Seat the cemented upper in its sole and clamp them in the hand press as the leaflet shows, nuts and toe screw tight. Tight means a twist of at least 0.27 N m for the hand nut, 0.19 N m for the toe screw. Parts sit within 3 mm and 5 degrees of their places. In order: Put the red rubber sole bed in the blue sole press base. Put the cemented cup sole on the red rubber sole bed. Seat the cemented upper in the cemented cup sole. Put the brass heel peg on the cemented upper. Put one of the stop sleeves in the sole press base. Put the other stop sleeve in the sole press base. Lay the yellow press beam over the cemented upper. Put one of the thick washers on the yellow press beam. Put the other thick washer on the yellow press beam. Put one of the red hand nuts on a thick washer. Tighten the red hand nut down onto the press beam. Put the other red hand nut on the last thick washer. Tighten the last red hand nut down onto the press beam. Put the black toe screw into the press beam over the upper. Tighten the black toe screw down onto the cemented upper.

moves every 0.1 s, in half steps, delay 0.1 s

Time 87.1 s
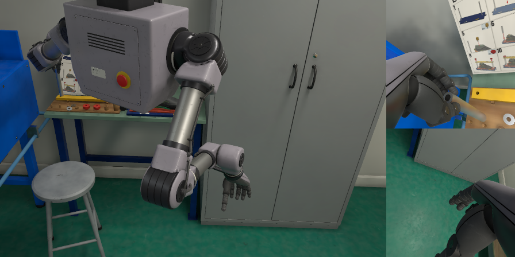C531 R541713479493595471543529585096t515488623i526605624m505606625r484606622l460602603e489638409 L335674674499600498558499419010t515465623i522440624m505439625r488458556l472460552e361621573

L610460520497528500500
L611456516497528500500
L608454514497528500500
L607448511497526500500
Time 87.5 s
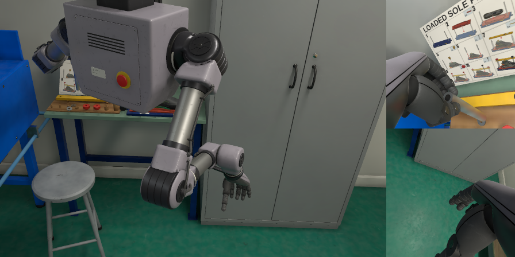C531 R541713479493595471543529585096t515488623i526605624m505606625r484606622l460602603e489638409 L358666678498600496541497409011t515465623i522440624m505439625r488458556l472460552e364624575

L607448508498526499500
L605448504498524499500
L604446501498526499500
L606442500500526500500
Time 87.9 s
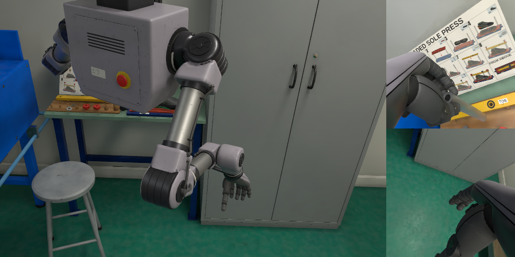C531 R541713479493595471543529585096t515488623i526605624m505606625r484606622l460602603e489638409 L379655679497600496524497403010t515465623i522440624m505439625r488458556l472460552e372627578

L602444497500526500500
L605446494501528498500
L603450493501530498500
L607456491504532498500
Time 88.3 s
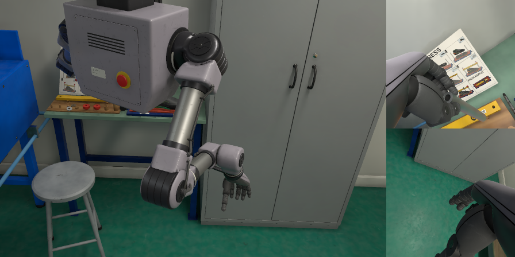C531 R541713479493595471543529585096t515488623i526605624m505606625r484606622l460602603e489638409 L401644679497600498505498400010t515465623i522440624m505439625r488458556l472460552e383629583

L607466488504532498500
L595482487504530498500
L580494487504528498500
L560502490504522498500
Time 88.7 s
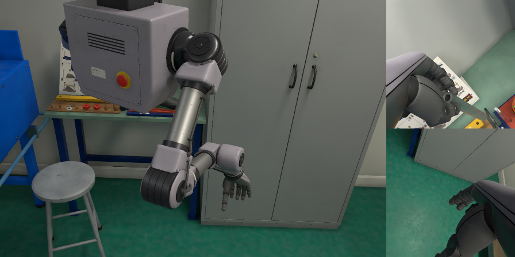C531 R541713479493595471543529585096t515488623i526605624m505606625r484606622l460602603e489638409 L421638677497600501483501402010t515465623i522440624m505439625r488458556l472460552e396632586

L540506493504516498500
L520506497
hold
hold
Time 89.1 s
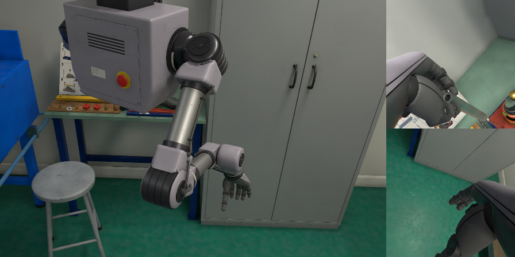C531 R541713479493595471543529585096t515488623i526605624m505606625r484606622l460602603e489638409 L429639675498600504473503404010t515465623i522440624m505439625r488458556l472460552e401635585

hold
L500502500
L500504500
L500506500
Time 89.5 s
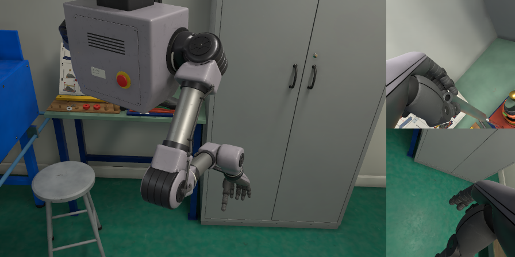C531 R541713479493595471543529585096t515488623i526605624m505606625r484606622l460602603e489638409 L429639675498600504473503404010t515465623i522440624m505439625r488458556l472460552e401635585

L500506500
L500506500
L500508500
L500508500
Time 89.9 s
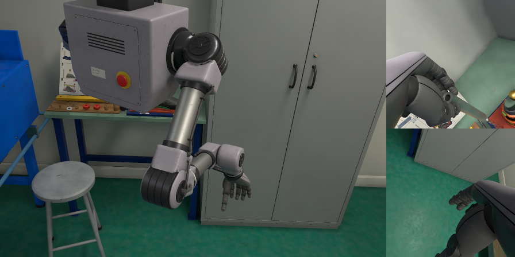C531 R541713479493595471543529585096t515488623i526605624m505606625r484606622l460602603e489638409 L429640675498600504474503404010t515465623i522440624m505439625r488458556l472460552e401635585

L500508500
hold
L500502500i499514495m500517491r500499499l500499499
hold
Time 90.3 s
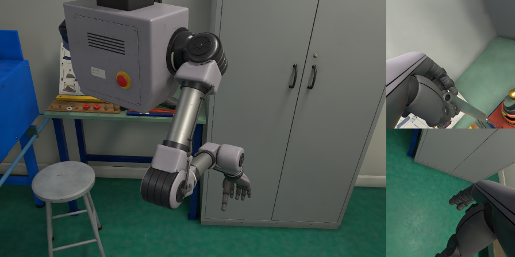C531 R541713479493595471543529585096t515488623i526605624m505606625r484606622l460602603e489638409 L429642675498600504474503404010t515465623i522440624m505439625r488458556l472460552e401636584

hold
L500536500
L500574500
L501600498
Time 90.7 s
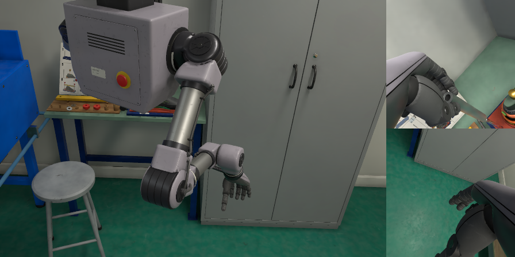C531 R541713479493595471543529586096t515488623i526605624m505606625r484606622l460602603e489638409 L429646676498600504474503404010t515465623i522440625m505439625r488457555l472459551e401637584

L500594500
L499592502t504473488
L500594500
L500594500
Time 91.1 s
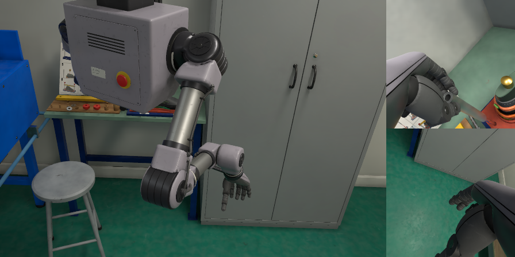C531 R541713479493595471543529585096t515488623i526605624m505606625r484606622l460602603e489638409 L429666676499600503473503404011t515465623i522440625m505439625r488457555l472459551e401643577

L500590500
L500576500
L498560499
L500542500
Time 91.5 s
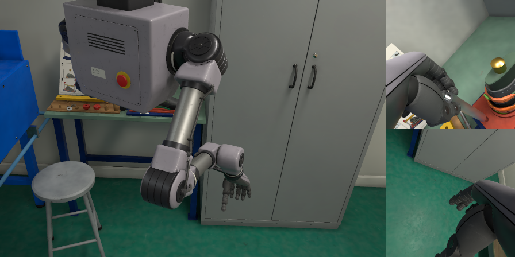C531 R541713479493595471543529585096t515488623i526605624m505606625r484606622l460602603e489638409 L429683675499600503473503404011t515465623i522440625m505439625r488457555l472459551e403647573

L500528500
L500512500
L500504500
hold
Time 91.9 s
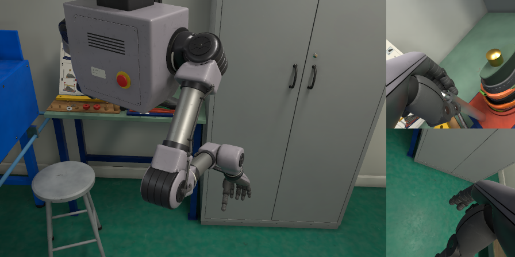C531 R541713479493595471543529585096t515488623i526605624m505606625r484606622l460602603e489638409 L429688675498600504473503404011t515465623i522440625m505439625r488457555l472459551e404648572

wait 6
L500502500t501486495i499507497m500508496
Lt500499500i500501500m500501500
Lt500501500i500499500m500499500
hold
L501502498t500500499i500499500m500499500
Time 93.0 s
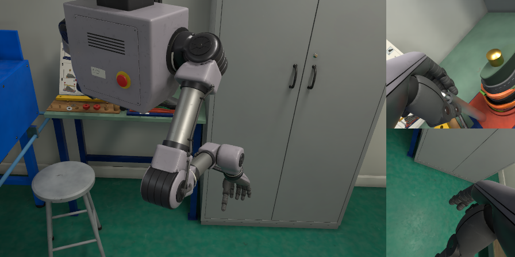C531 R541713479493595471543529585096t515488623i526605624m505606625r484606622l460602603e489638409 L429688675498600504474503404015t515467624i522438625m505438625r488457555l472459551e404648572

Li500499500m500499500
Lt500505500i500495500m500495500r500500501
Lt500508501i501493500m500493500r500502505l500502504
Lr500501505l500501504
Li500498500m500498500r500501505l500501504
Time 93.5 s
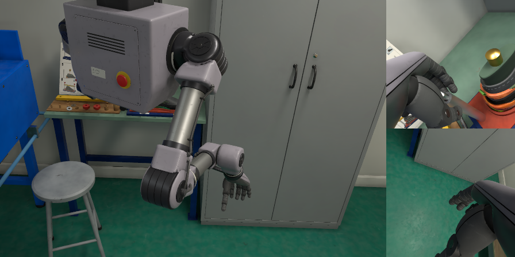C531 R541713479493595471543529585096t515488623i526605624m505606625r484606622l460602603e489638409 L429689675498600504474503404026t515473624i522432625m505432625r488458558l472461552e404648572

Lr500501505l500501505
Lr500501505
Lr500501504l500501504
Ll500501502
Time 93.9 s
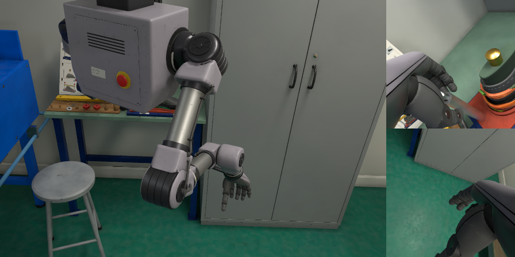C531 R541713479493595471543529585096t515488623i526605624m505606625r484606622l460602603e489638409 L429689675498600504474503404029t515476624i522432625m505431625r489459564l473462558e404648572

hold
hold
L500468500
L493444502t500502500i500497500m500497500
L465452513500494503500t500506500i501493500m500494500
